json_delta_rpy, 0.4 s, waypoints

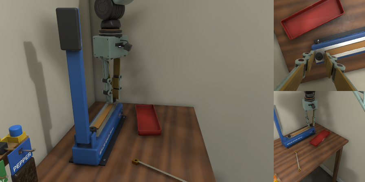R 906 -349 104, 0 0 -100, 39 92 0, 36. Camera 692 451 400, 13 -94 -32, -99 -14 1

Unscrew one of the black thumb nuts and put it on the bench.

{"arm": {"position": {"x": -0.1, "y": -0.4, "z": 0.0}, "rotation": {"roll": 0.0, "pitch": 0.0, "yaw": -12.7}, "grip": 0.12}}
